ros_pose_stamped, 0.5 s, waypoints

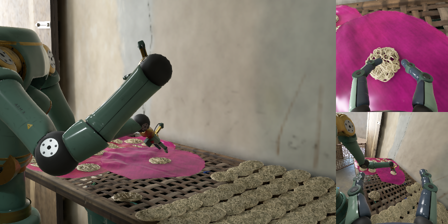R 379 -75 1169, -18 98 -7, 91 20 36, 83, tips 0 -50 96, 0 49 97. L 417 480 827, 45 55 -70, 67 -73 -14, 30, tips 0 20 96, 0 -20 97. Camera 438 -1083 1240, 0 99 -17, 100 0 2
right_pose: {position: {x: 0.3792, y: -0.0746, z: 1.1688}, orientation: {x: -0.356, y: -0.639, z: -0.525, w: 0.436}}
right_gripper: {position: 0.0832}
right_thumb: {thumb_x: 0.0000, thumb_y: -0.0495, thumb_z: 0.0964}
right_index: {index_x: 0.0000, index_y: 0.0490, index_z: 0.0969}
left_pose: {position: {x: 0.4175, y: 0.4800, z: 0.8269}, orientation: {x: -0.869, y: -0.309, z: -0.332, w: 0.198}}
left_gripper: {position: 0.0295}
left_thumb: {thumb_x: 0.0000, thumb_y: 0.0202, thumb_z: 0.0965}
left_index: {index_x: 0.0000, index_y: -0.0202, index_z: 0.0968}

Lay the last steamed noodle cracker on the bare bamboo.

right_pose: {position: {x: 0.3793, y: -0.0744, z: 1.1687}, orientation: {x: -0.355, y: -0.639, z: -0.525, w: 0.435}}
left_pose: {position: {x: 0.4219, y: 0.4838, z: 0.7857}, orientation: {x: -0.869, y: -0.309, z: -0.332, w: 0.198}}
left_thumb: {thumb_x: 0.0000, thumb_y: 0.0203, thumb_z: 0.0963}
left_index: {index_x: 0.0000, index_y: -0.0205, index_z: 0.0964}
